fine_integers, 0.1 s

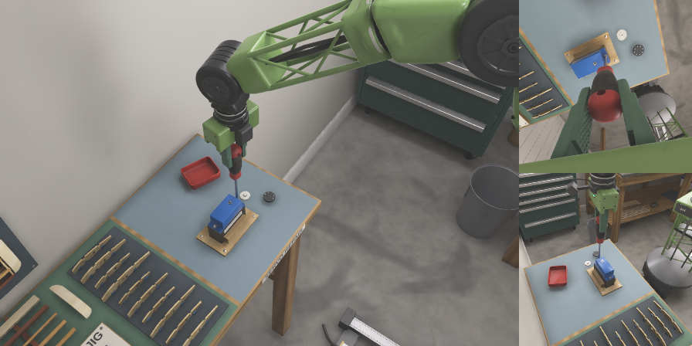R 903 -51 1085, 0 -1 -100, -38 -92 0, 31. Base. Camera 599 541 1886, 24 -57 -79, -93 -37 -1
90332,-5135,108546,30764,-6107,67,3067,0,0,0

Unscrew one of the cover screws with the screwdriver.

90360,-5243,108346,31379,-587,80,0,-11,10,-2
